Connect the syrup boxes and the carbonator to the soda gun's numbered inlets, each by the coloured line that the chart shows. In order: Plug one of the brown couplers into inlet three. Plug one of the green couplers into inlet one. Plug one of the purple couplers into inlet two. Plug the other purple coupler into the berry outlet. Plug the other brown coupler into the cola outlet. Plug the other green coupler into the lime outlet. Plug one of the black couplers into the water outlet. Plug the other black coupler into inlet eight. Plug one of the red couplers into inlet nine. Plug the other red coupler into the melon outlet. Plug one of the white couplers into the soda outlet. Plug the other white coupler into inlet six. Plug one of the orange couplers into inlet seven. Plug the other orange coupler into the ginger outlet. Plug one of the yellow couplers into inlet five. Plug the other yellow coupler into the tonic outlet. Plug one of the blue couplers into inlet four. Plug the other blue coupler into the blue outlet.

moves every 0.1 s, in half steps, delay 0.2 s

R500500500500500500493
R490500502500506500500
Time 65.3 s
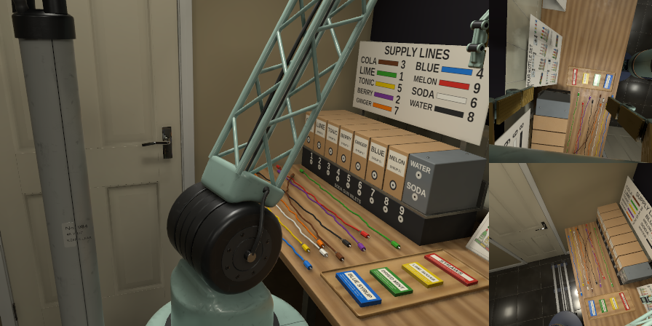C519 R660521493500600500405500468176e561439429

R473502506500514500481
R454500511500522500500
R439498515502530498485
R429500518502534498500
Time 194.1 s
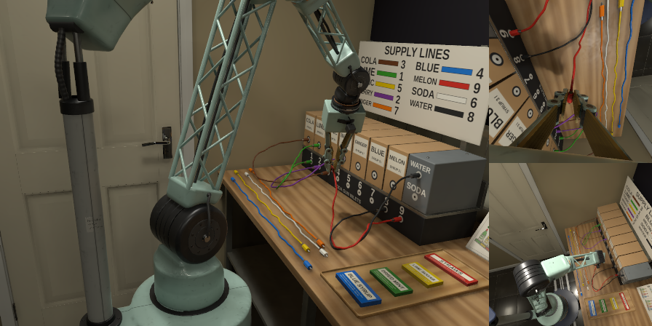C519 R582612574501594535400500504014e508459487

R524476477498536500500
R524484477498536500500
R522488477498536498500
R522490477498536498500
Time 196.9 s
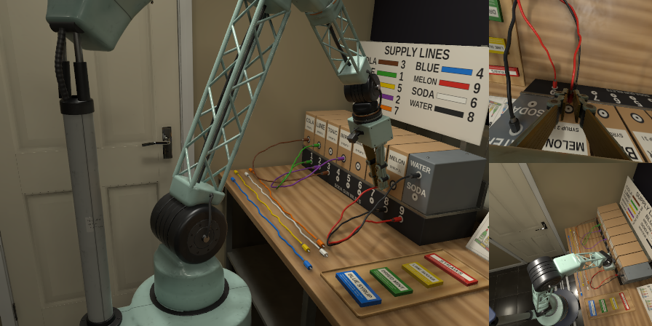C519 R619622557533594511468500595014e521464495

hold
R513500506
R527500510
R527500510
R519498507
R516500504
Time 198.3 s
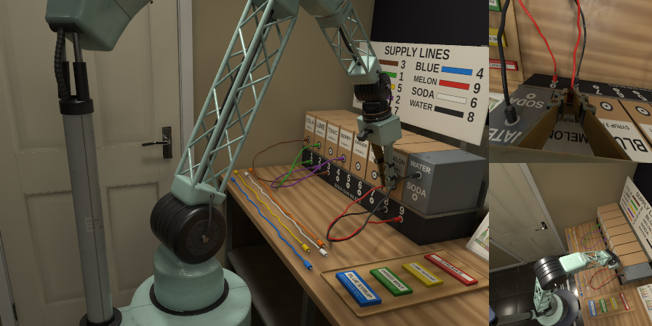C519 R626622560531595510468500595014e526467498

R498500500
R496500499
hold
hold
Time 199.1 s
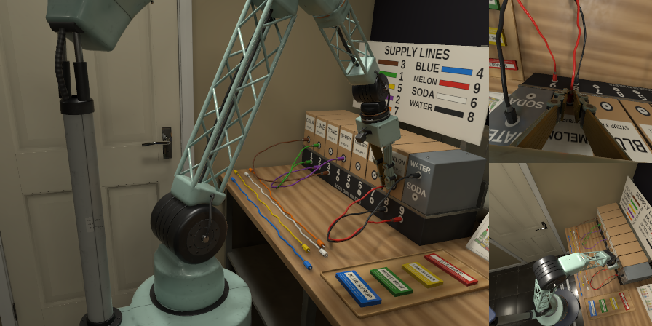C519 R626622560533594511468500595014e525466497

hold
hold
R500500500
hold
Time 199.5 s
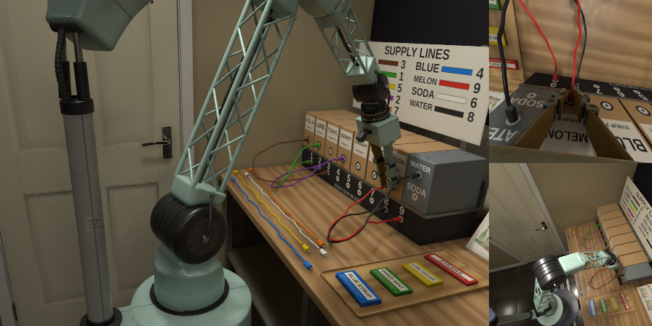C519 R626622560533594511468500595025e525466497

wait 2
R490480497
R477456492
R463430488
R459418488
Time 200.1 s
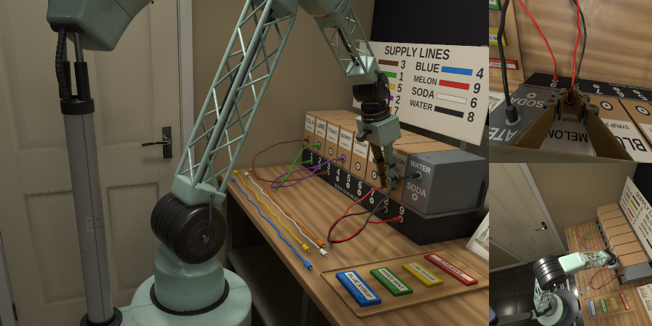C519 R626622560533594511468500595025e524466496

R456410485
R454410483500502502500
R451420478499508504500
R445438474497516504500
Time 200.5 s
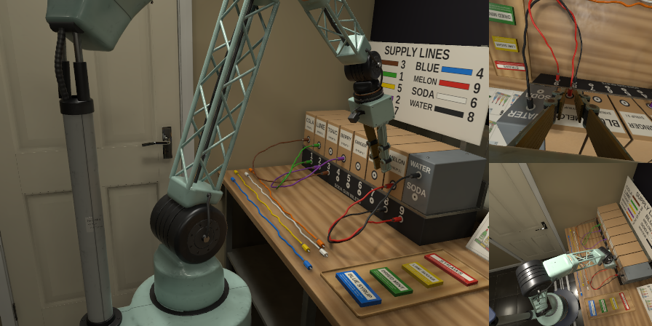C519 R617603557534593511468500595025e510459487

R450482470498524502500
R458522469498532502500
R464540468498538502500
R462542468498538502500
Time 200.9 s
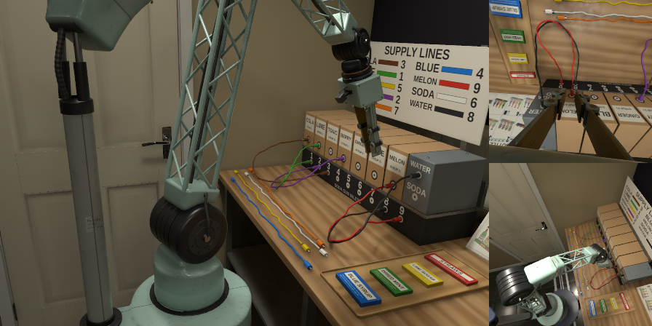C519 R605590551534594508479499598025e497455479

R463542466500536502500
R463542466499536504500
R462542468497536504500
R464542468498536502500
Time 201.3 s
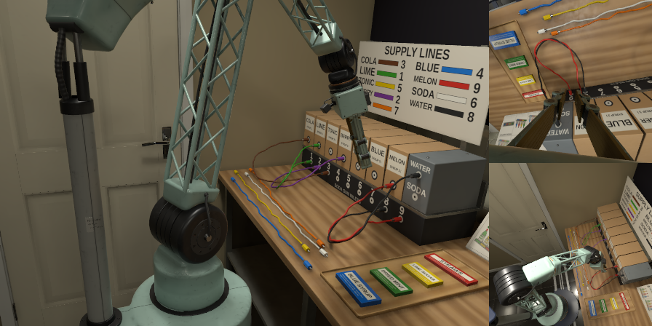C519 R597600544535594498507499600025e495455479

R462542468498536502500
R462540468500536502500
R462540468500536502500
R463542466498536502500
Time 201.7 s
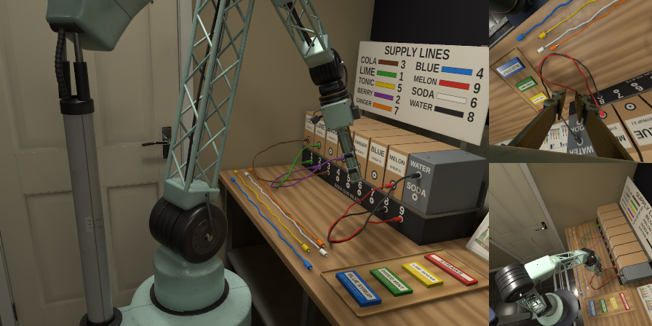C519 R589609537533594489534499594025e496455482

R462542468498536502500
R462542468499536504500
R462540468499536504500
R462540468500536502500
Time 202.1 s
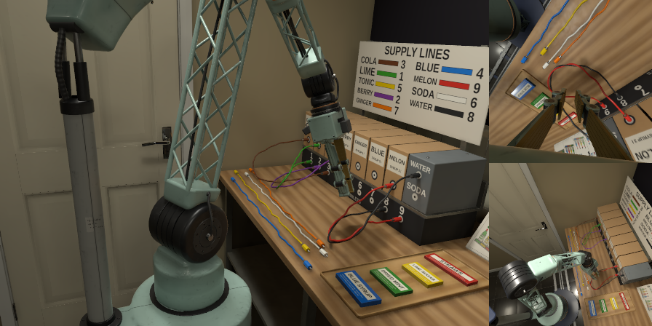C519 R581618530529594480559499581025e498456486

R462542468500536502500
R463540466500536502500
R464540468500536502500
R462542468499536504500
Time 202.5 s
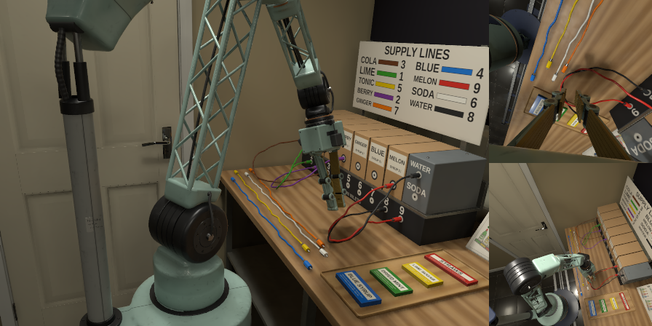C519 R572627522522594474579499561025e501458490

R469554467499534504500
R475560466500528502500
R487550476500514502500
R498534486500504502500
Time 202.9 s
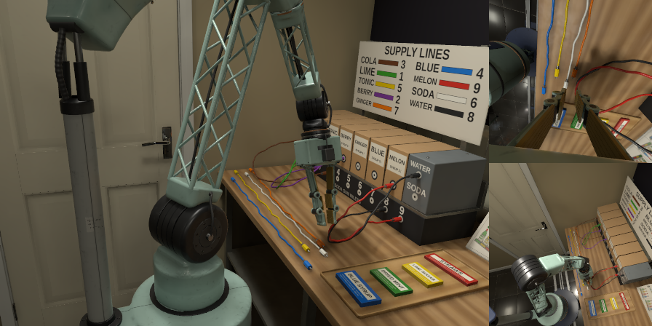C519 R565636516515594469591499541025e507460495

R501520494
R503512496
R500506498
hold
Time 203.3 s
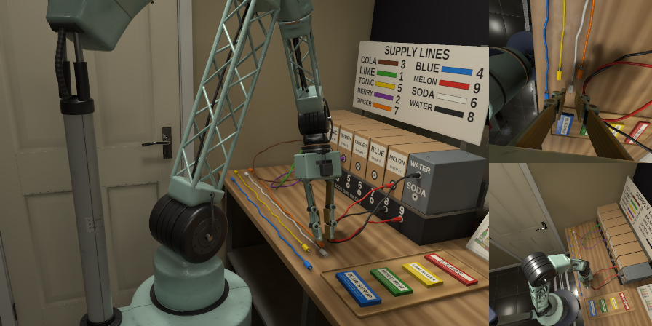C519 R563646511510594467595500531025e514463499

hold
hold
hold
R500522498
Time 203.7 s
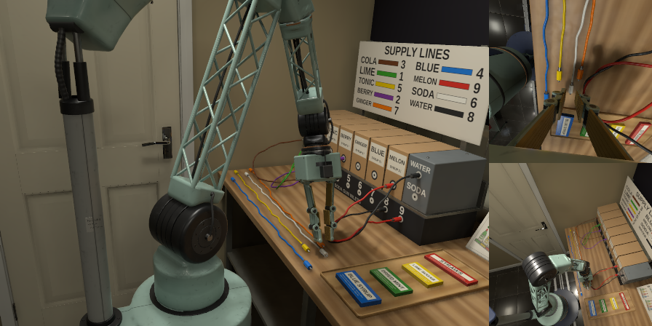C519 R563647511510594468595500531025e514463500

R500542498500498500500
R500548500
R498536500500498498500
R500522502
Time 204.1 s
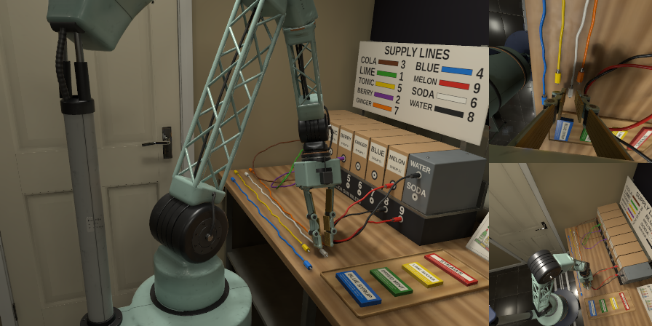C519 R563653511510594467595501532025e518466503

R498510500
hold
hold
hold
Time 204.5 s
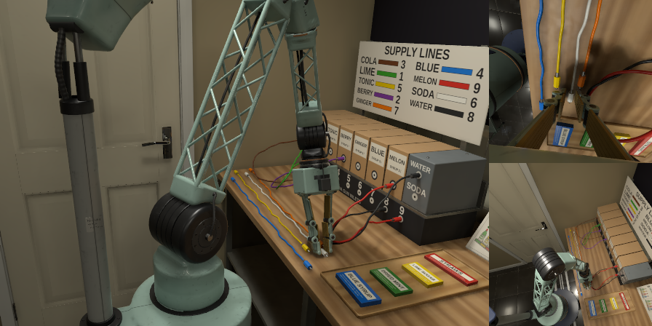C519 R563657511512594467595500533025e522468507

R500502500500500500490
R500502500500500500490
R500502500500500500490
R502502500500500500490
R500500498500500500492
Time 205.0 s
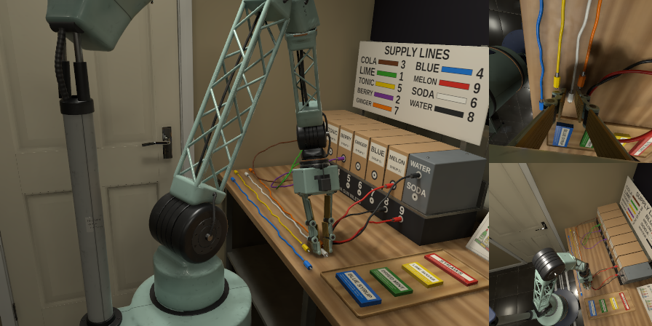C519 R563657511511594468594500533025e522468507

R500500498500500500492
R500500500500500500492
hold
hold
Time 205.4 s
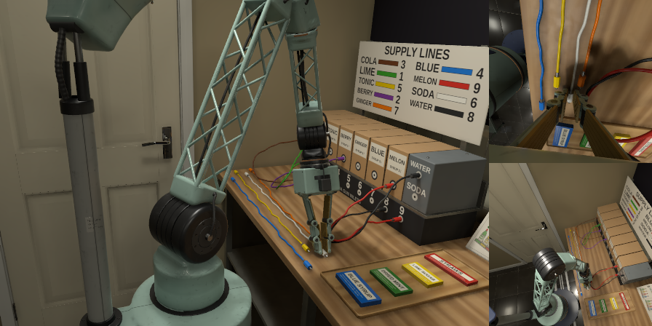C519 R563657511511594468594500533015e522468507

hold
R500476500
R500450500
R504424499500496500500
R512408498500490500500
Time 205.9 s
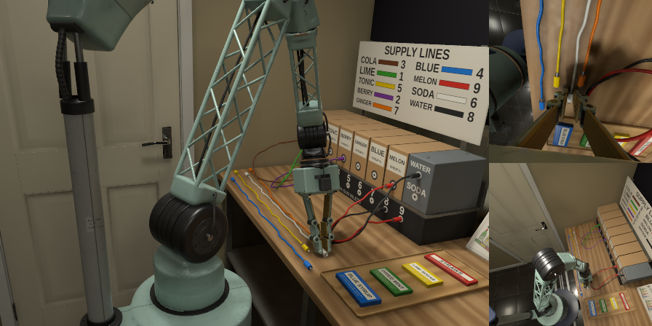C519 R563657511511594468595500533015e520467506

R521398497500484498500
R529400496499478496500
R537400495499472496500
R539404496501470496500
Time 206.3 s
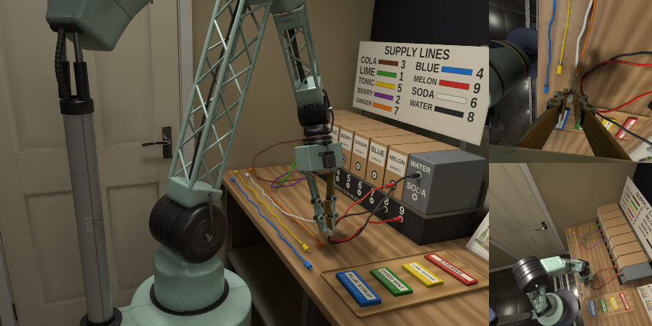C519 R566636510514594471592498540015e505458490

R541416494503468494500
R545432495505466491500
R546448493508466489500
R546462491510466489500
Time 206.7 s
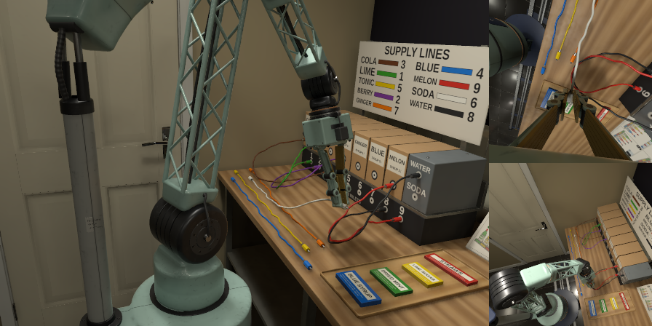C519 R574615510522595477580495560015e490453474

R546472491512466490500
R544482492512466490500
R537490494512470490500
R535494493512472490500
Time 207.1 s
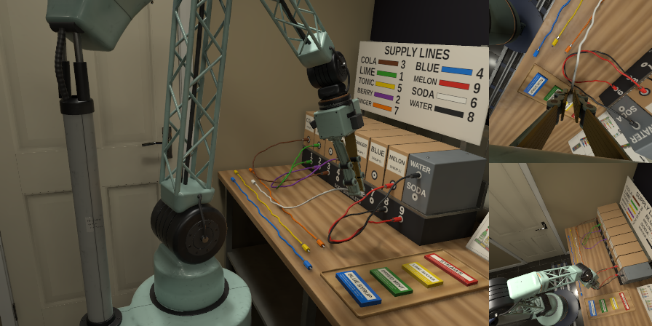C519 R582607508531595490564487576015e481451464

R531494493511476492500
R527498494511480494500
R525500496509484493500
R523498495507484495500
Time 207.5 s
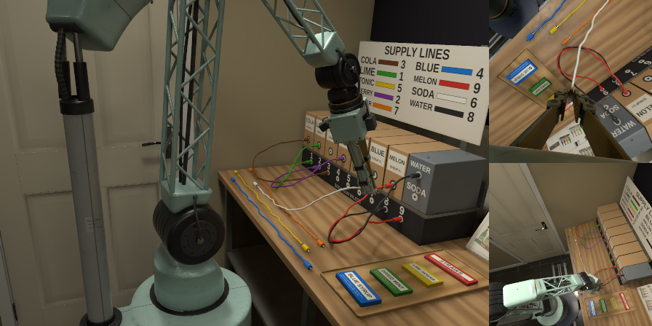C519 R591605507537593506545477586015e478451460

R521498495507484495500
R521498495509486495500
R521498495509486495500
R519498495509486497500
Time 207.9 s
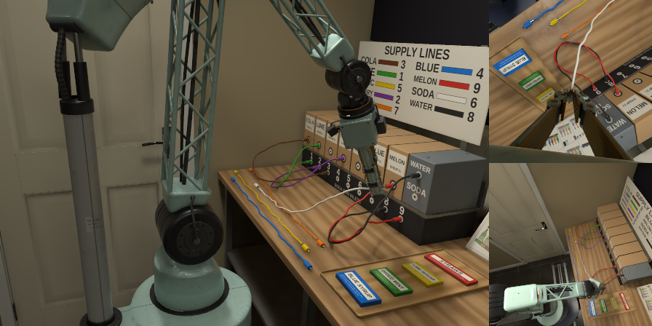C519 R596605506538591519530469590015e480451460

R521500495509484497500
R521498495509484497500
R523498495510484498500
R523496497511482496500
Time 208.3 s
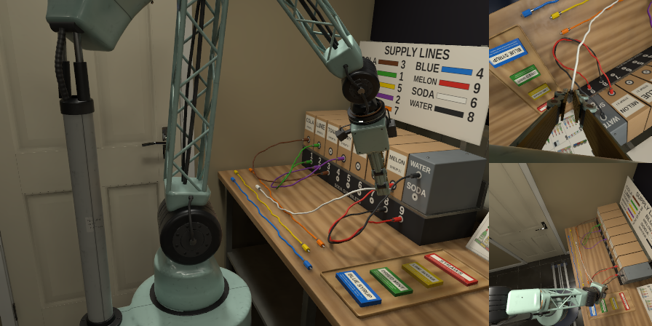C519 R601604505537588529519462590015e483451459

R529496496515478496500
R537494494519474497500
R544490492522472499500
R542486492524472502500
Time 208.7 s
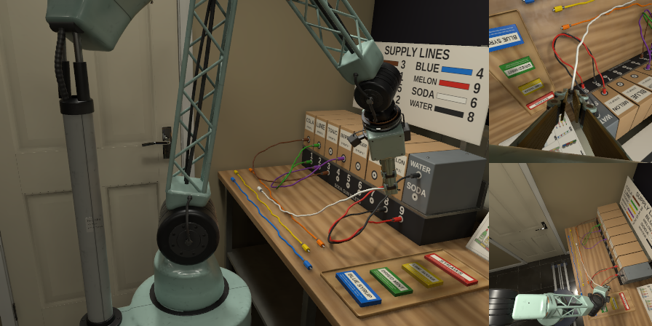C519 R605604504535585539508455589015e491452459

R541486494524472502500
R541488494526472502500
R540508516524476502500
R538534544520480501500
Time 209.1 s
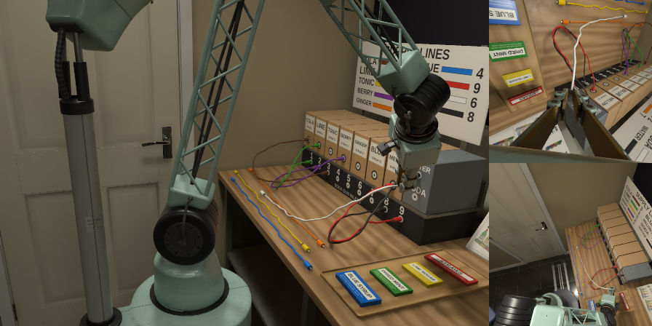C519 R615601502523576561488440579015e510456454

R532556568514488500500
R523566574
R515568577
R513566575
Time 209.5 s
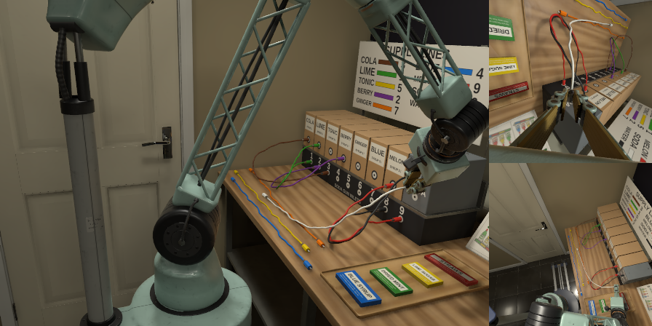C519 R624606510511567573477430568015e533464453

R511552558
R506536539
R501520520
R500512512
